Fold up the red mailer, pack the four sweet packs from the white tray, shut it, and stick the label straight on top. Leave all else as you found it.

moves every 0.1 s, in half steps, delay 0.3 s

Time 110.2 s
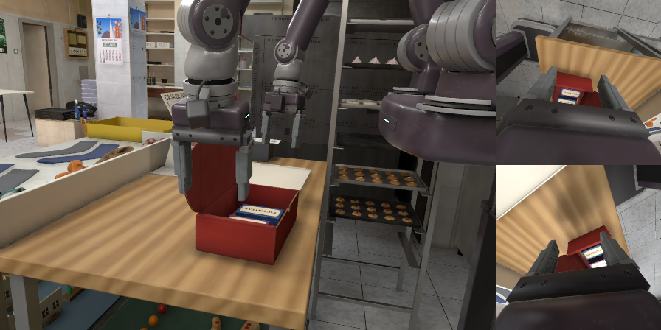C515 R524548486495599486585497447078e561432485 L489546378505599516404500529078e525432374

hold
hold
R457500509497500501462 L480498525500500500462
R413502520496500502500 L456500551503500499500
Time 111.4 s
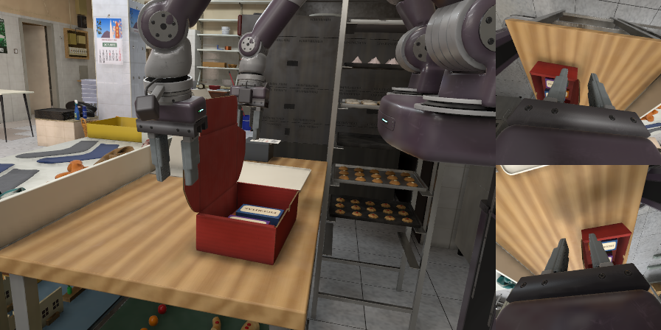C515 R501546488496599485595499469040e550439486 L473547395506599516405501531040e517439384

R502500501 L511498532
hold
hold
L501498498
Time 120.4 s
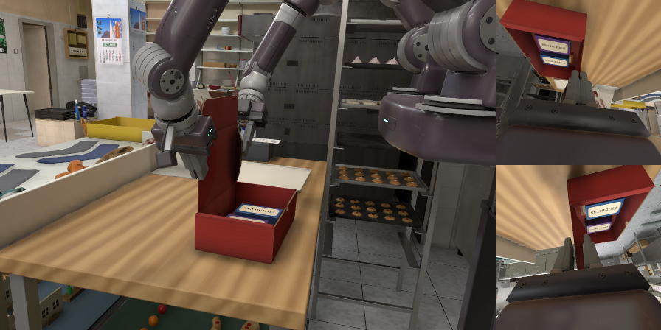C515 R496551467481580443595500468037e547449490 L480551420519580557405500532004e511450385

R488462563522502502500
R450444549528502507500
R434434540533502508500
R436432529534502509500
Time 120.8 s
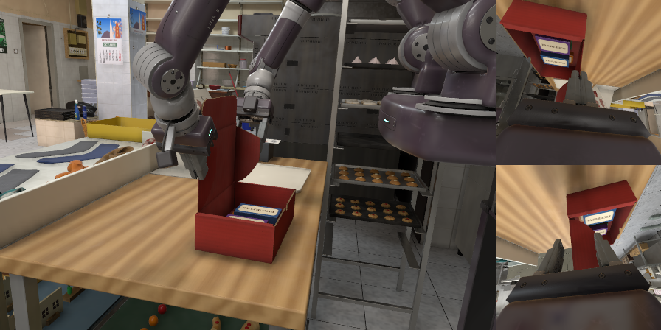C515 R501549476482583447595500468058e550446493 L480551420519580557405500532003e511450385

R452430495533504511500
R469428458537508513500
R479426441539508512500
R482430436536506510500
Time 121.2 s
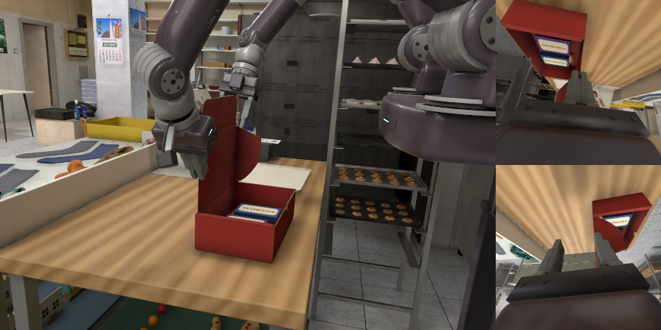C515 R489536485477592468594513468058e552438489 L480551420519580557405500532003e511450385

R480450432529506506500
R479474429521506503500
R481488426515506502500
R487492427512506500500
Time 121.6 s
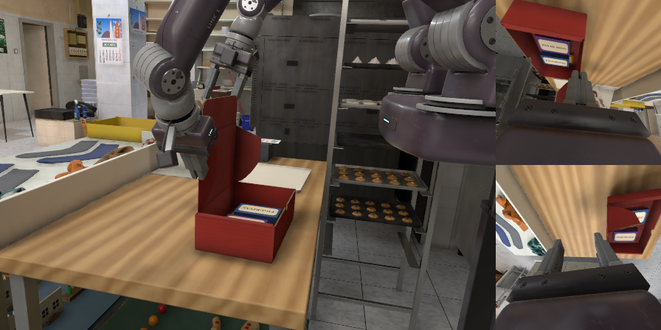C515 R483521474468595495591529470058e558427475 L480551420519580557405500532003e511450385

R508494451
R529500478500500496500
R538508490496500491500
R538516490495500485500
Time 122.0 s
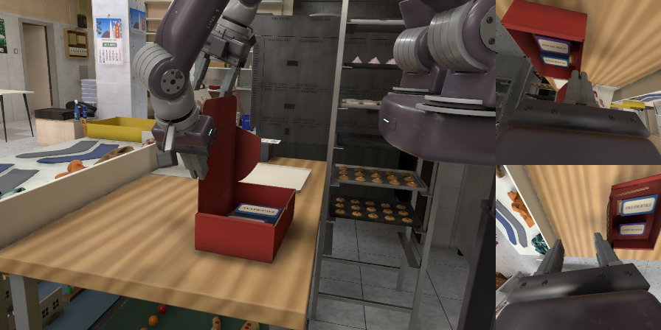C515 R479517458468594510589534470058e556428464 L480551420519580557405500532003e511450385

R536524491493500480500
R533536492493500477500
R530546492491500476500
R525550494493500477500
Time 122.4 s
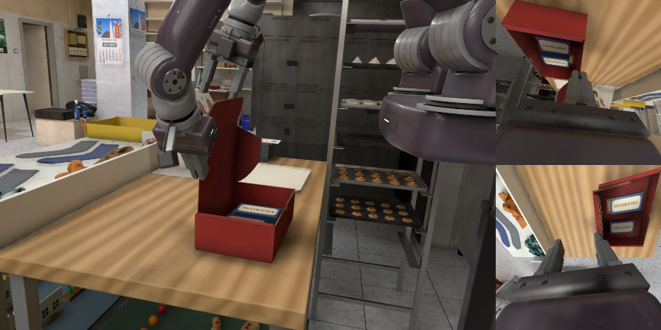C515 R485519454474596509591528470057e558427463 L480551420519580557405499532003e511450385

R518550497492502479500 L499500502
R514548499492502481500
R510542499496500488500
R506538501
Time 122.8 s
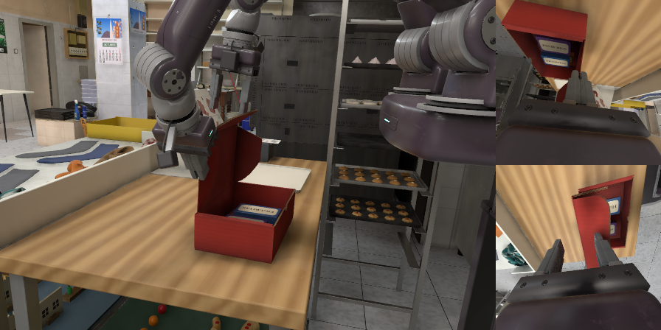C515 R491526452491599503595510469057e553431462 L480551420519580557405499532003e511450385

R503534502
R503534502
R503524502
hold
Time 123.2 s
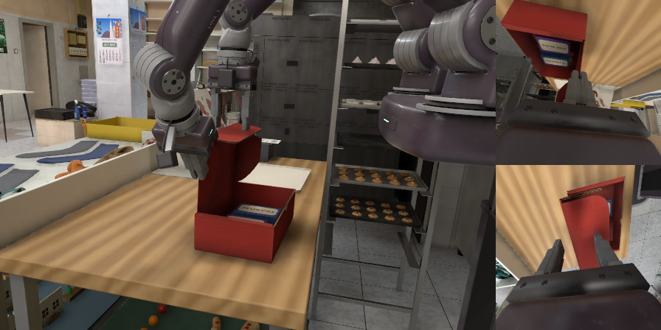C515 R493535451500600500595500468057e547437463 L480551420519580557405499532003e511450385

hold
hold
R511504497501498503490 L505500503498498499540
R517506494 L509500501498496499500
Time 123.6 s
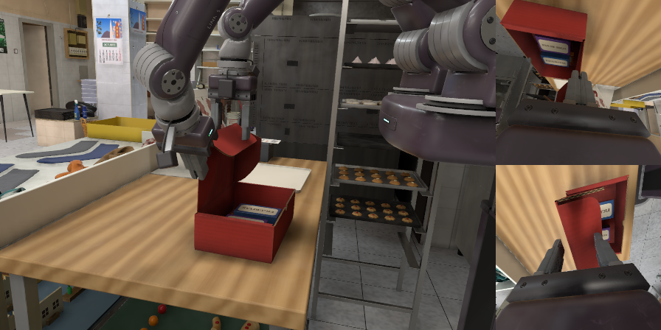C515 R493539451500600500595499468058e546439462 L480551420519579558405500532003e511450385

R512504496501498503500 L510498492
Re501504498 L507496476e497490486
L496490451492500502500
R501502503 L488486430485500505500
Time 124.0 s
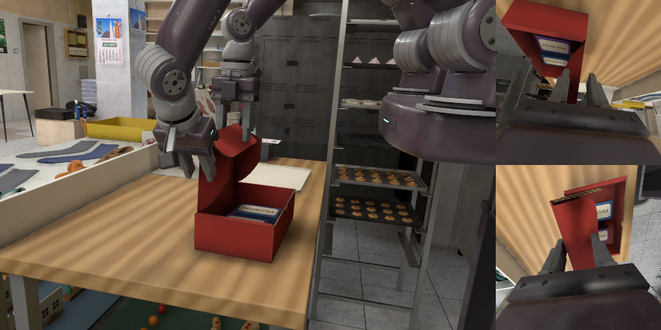C515 R495540450499600500595500469048e547438462 L481552421519580557405500531044e511450385

L489486428477500507500
R503504502501500503500 L498488433472500509500
R513508498502500508500 L504490435469500509500
R525512494503500514500 L509494433466500510500
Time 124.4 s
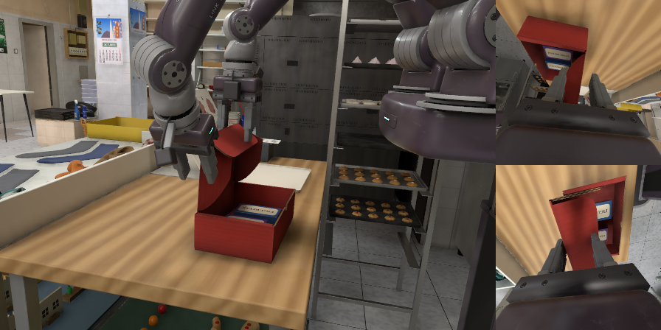C515 R495540450499600500595501470048e547438461 L480550410517583553405500530043e512447380

R533518492505500519500 L519506425466500510500
R536522491507500523500 L530516415467500508500
R537526489507500523500 L534522411467500508500
R537530489507500523500 L532520419470502508500
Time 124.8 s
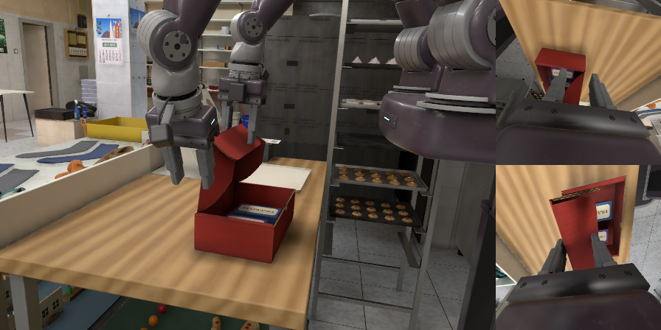C515 R498541449494600502595506470048e550436461 L480548396510594534405500530043e516440378

R534536490508500526500 L520512451481502505500
R534540490506500525500
R531540491503500518500 L503498499
R525540494
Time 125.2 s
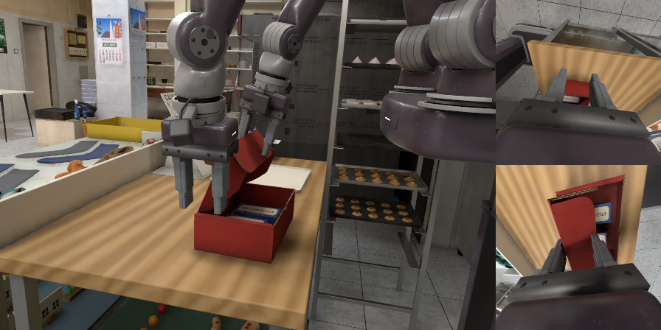C515 R506546447477597508593524471049e558435457 L486553377504599512405500530043e520437374

R521540496
R517538499500500500500
R513534498
R512532500
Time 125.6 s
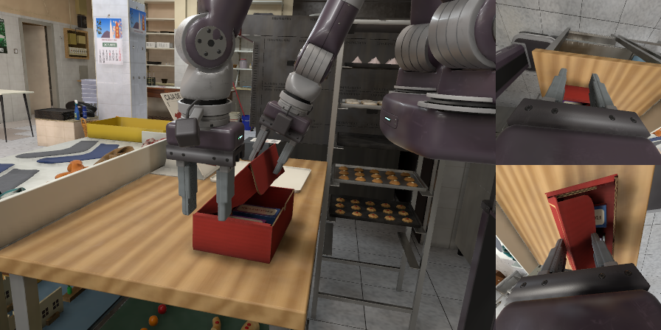C515 R512554444464593511588537472048e567443455 L487553375503600509405500530043e520436374

R509528501
R509524501
R506514501
R503506502
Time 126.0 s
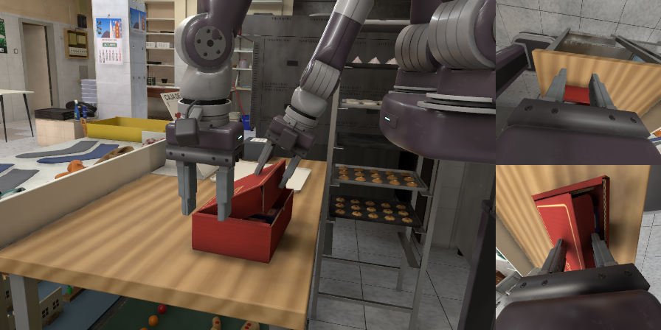C515 R515561443464593512588538472049e568449455 L487553375503600509405500530043e520436374

R501502503
hold
R503502502498500499521
R514506499497500493500
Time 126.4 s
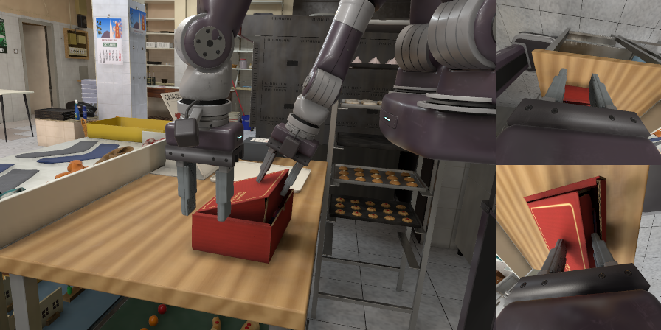C515 R516564443464593512588538472049e568452454 L487554375503600509405500530043e520436374

R526512495495500485500
R524512495493500477500
R515512498493500473500
R510512499491500472500
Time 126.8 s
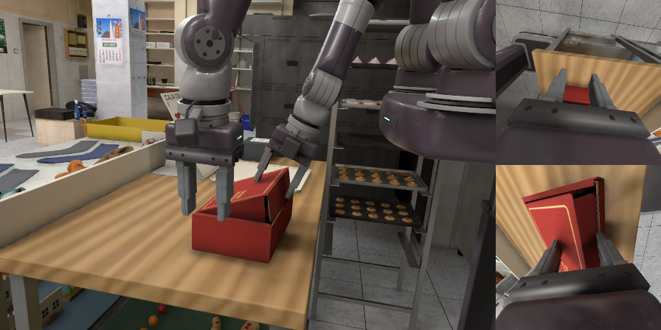C515 R517565443466593511589536472070e567452454 L487554375503600509405500530043e520436374

R506512501491500469500
R504510505491500469500
R504510505491500472500e445512509
R505508503493500477500
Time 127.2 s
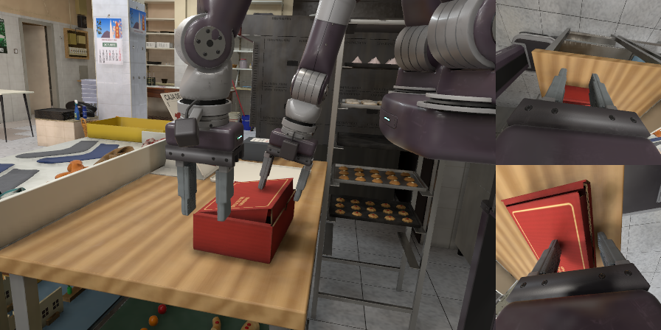C515 R520567442484599505594517470070e554447450 L487554375503600509405500530043e520436374

R504506500493500484500
R504504500496500491500
R502502501
R502484501
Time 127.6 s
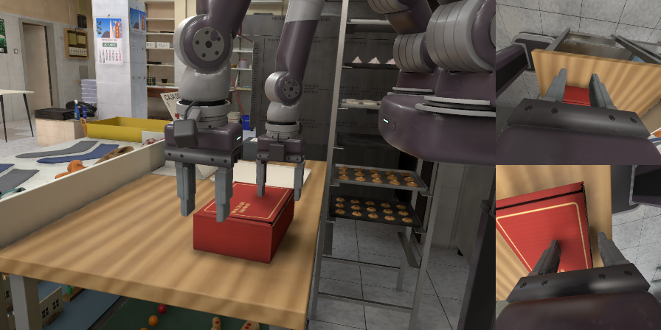C515 R521569442504600499595495470070e541447451 L487554375503600509405500530043e521436374

R500464504
R495444525
R490432548
R493436563
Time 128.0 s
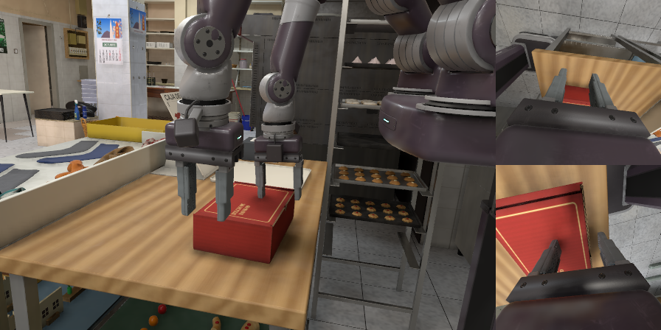C515 R521568442509600497595491470070e540447452 L487554375503600509405500530043e521436374

R497446575
R505458585
R511468591
R514474594
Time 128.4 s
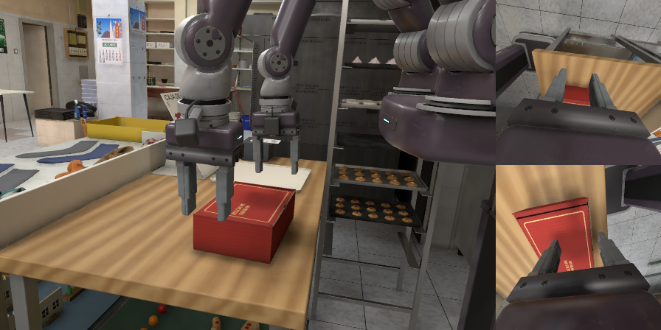C515 R519556450508600497595491470070e545437460 L487553375503600509405500530043e521436374

R514474597
R514474597
R514474590
R511484556
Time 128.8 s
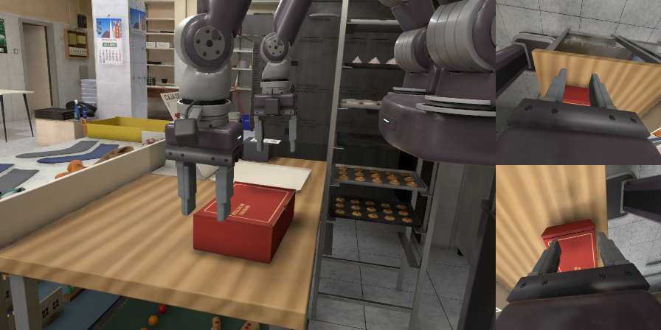C515 R521548469508600496595491470070e549430472 L487554375503600509405500530043e521436374

R505494519
hold
hold
hold
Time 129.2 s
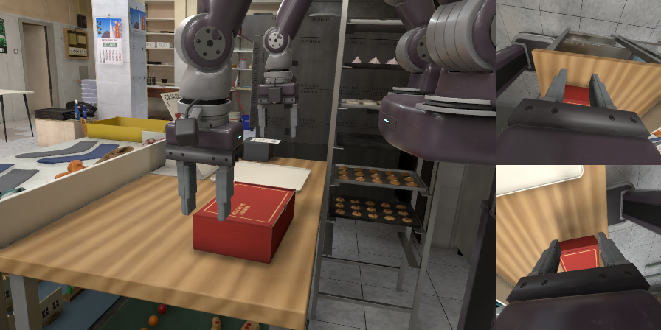C515 R523543486508600496595491470070e554427482 L487553375503600509405500530043e521436374

B493495500
B482488500
B471480500
B462473500
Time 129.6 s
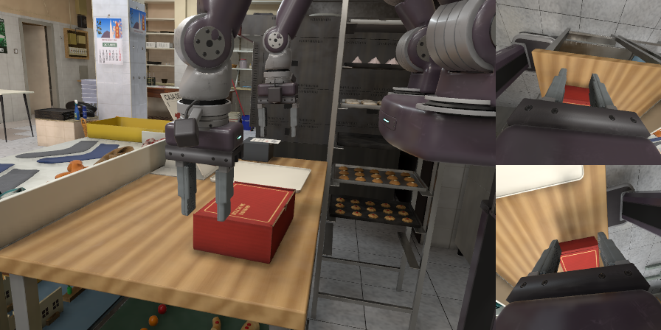C515 R523543486508600497595491470070e554427482 L487554375503600509405500530043e521436374

B455468500
L503498502499500502500 B453467500
B454468501
B459472501
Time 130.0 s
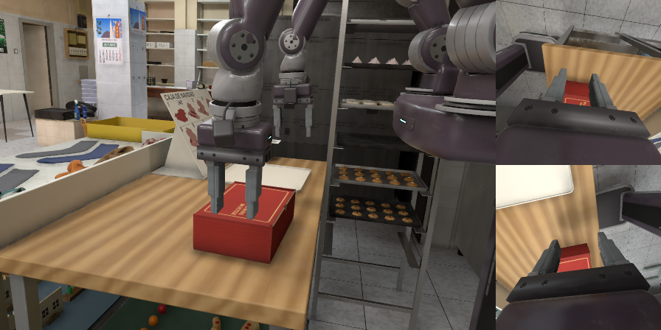C515 R536543491509600497595491470070e567426487 L500554379503600509405500530043e535436379

B468478500
B479485500
B490493500
L494502499
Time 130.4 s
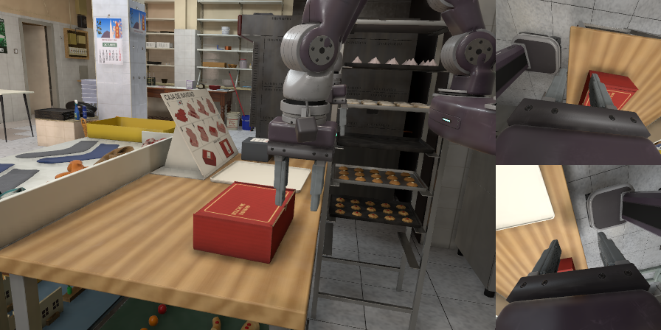C515 R559543500508600497595491470070e589427496 L524553388502600508405500530043e557436387

hold
hold
hold
hold
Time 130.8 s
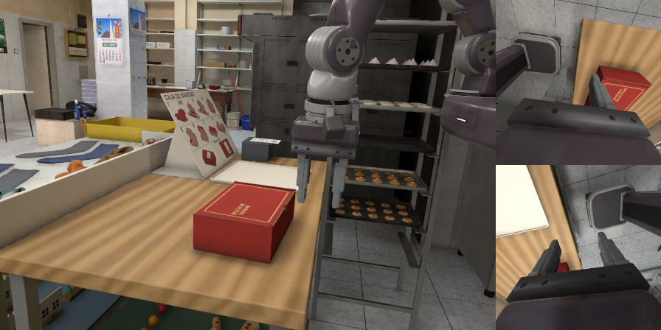C515 R566543503508600497595491470070e596427498 L530553391502600508405500530043e563436390

hold
hold
hold
R498500503
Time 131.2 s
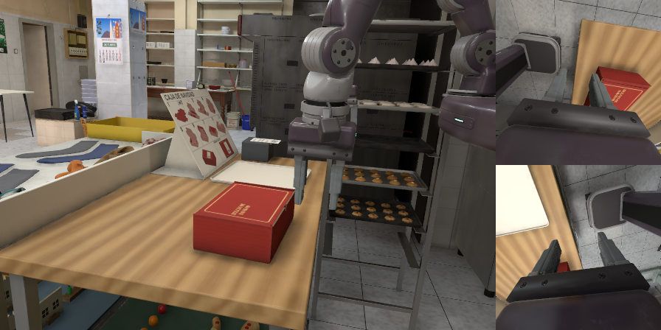C515 R565543502508600497595491470070e596427498 L530553390503600508405500530043e563436390

R487506522503502507500
R459516557509504517500
R430528602516506528500
R406536646521508538500
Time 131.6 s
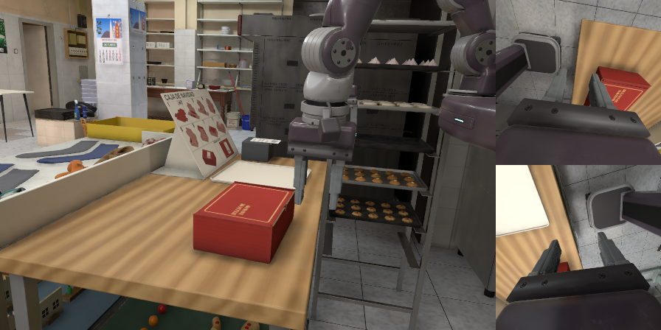C515 R565543502508600497595491470070e596427498 L529554390503600508405500530043e563436390

R397538683526508550500
R403534713529508557500
R425524728530504562500
R455512732529500564500
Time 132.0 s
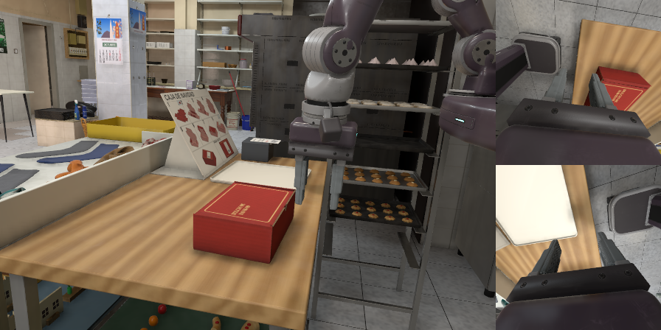C515 R550549523490599507593512466070e591434508 L530554390503600509405500530043e563436390

R492502721527498565500
R531502686523494563500
R562502642520488556500
R582502598515486549500
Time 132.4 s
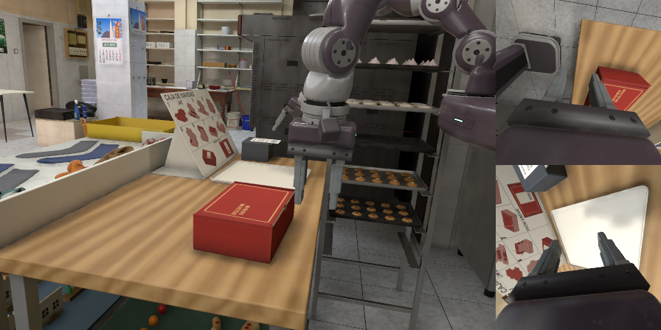C515 R534557571450582527577556471070e592451532 L529554390503600508405500530043e563436390

R591504559509486540500
R587504531505486531500
R572502513503488523500
R550502502502492515500
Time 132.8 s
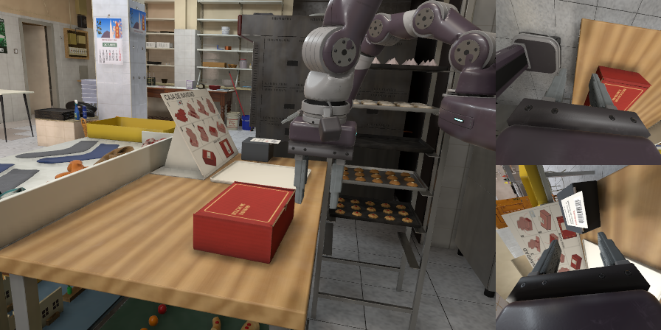C515 R545558603420551531549586485070e609469554 L530553391503600508405500530043e563436390

R527500498499496509500
hold
hold
hold
